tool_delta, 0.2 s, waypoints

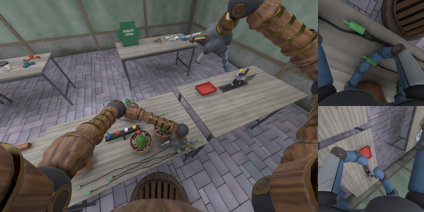R 241 274 581, 0 82 57, 60 -46 65, 25, tips 0 -22 163, 144 0 159, 0 22 163, -144 0 159. L 145 892 305, 1 100 1, 9 1 -100, 8, tips 0 13 162, 141 0 161, 1 -15 161, -138 0 164. Base. Camera 893, 0 77 63, 100 0 0

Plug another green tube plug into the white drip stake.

R500500500500500500501t500500500i503500498m500501500r497500498 L500500502500500500492t500494495i492500506m499510493r508500506 B500500500
